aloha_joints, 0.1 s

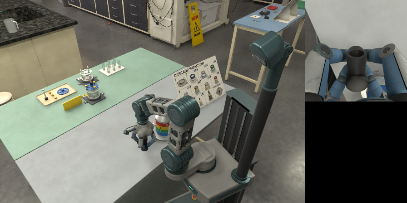R joints -9 82 -12 135 0 57 55, 292 -204 98, 0 1 -100, -62 -79 0, 24, tips 0 -21 155, 22 0 156, 0 22 157, -22 0 156. Torso joints 594. Base. Camera 605 634 1063, -32 -73 -61, -91 42 -2
[-0.151, 1.434, -0.210, 2.354, -0.001, 1.003, 0.957, 0.15, 0.000, -0.021, 0.155, 0.022, 0.000, 0.156, 0.000, 0.022, 0.157, -0.022, 0.000, 0.156, 0.594, 0.000, 0.000, 0.000]

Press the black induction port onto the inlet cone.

[-0.117, 1.451, -0.248, 2.318, 0.001, 1.076, 0.776, 0.06, 0.000, 0.004, 0.140, -0.016, 0.000, 0.128, 0.000, -0.017, 0.128, 0.017, 0.000, 0.128, 0.594, 0.000, 0.000, 0.000]
